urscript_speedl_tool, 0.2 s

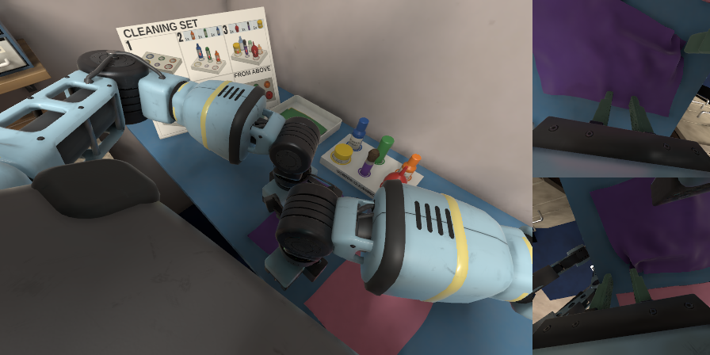R 54 470 138, 0 100 1, 72 -1 69, 31. L 48 474 273, 1 100 0, -72 0 -69, 30. Base. Head 36 52. Camera 483, 0 79 62, 100 0 0

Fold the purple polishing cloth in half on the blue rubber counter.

speedl(in_tool([0.007, -0.004, 0.044, 0.00, 0.00, 0.00]), a=5) # right
rq_move(183) # right
speedl(in_tool([-0.009, -0.013, 0.035, 0.00, 0.00, 0.00]), a=5) # left
rq_move(186) # left
set_base([0.000, 0.000, 0.00])
set_head([0.00, 0.00])
